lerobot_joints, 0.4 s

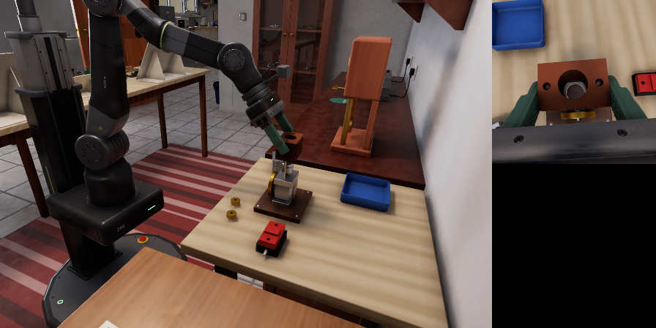R joints -19 20 86 -13 37 20, 635 94 174, 61 7 -79, 11 -99 0, 70. Torso joints 258. Base. Camera 871 -540 448, -43 78 -45, 87 49 2
{"j1.pos": -18.5, "j2.pos": 20.4, "j3.pos": 85.8, "j4.pos": -12.8, "j5.pos": 36.9, "j6.pos": 20.0, "grip.pos": 63, "t1.pos": 257.8, "forward.pos": 0.0, "left.pos": 0.0, "turn_left.pos": 0.0}

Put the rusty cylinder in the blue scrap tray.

{"j1.pos": -18.9, "j2.pos": 18.4, "j3.pos": 76.8, "j4.pos": -10.7, "j5.pos": 47.7, "j6.pos": 17.2, "grip.pos": 54, "t1.pos": 257.8, "forward.pos": 0.0, "left.pos": 0.0, "turn_left.pos": 0.0}
